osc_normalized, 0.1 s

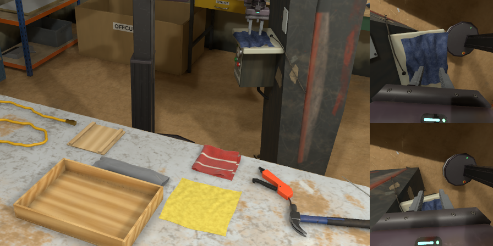R 464 -94 321, 0 0 -100, -100 -1 0, 40. L 462 97 321, 0 0 -100, -100 -1 0, 40. Base. Camera 278 -2273 1114, -5 85 -53, 100 9 3

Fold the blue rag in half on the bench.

[0.000, 0.003, 0.000, 0.000, 0.000, 0.000, 0.28, 0.000, 0.003, 0.000, 0.000, 0.000, 0.000, 0.28, 0.012, 0.038, 0.073]
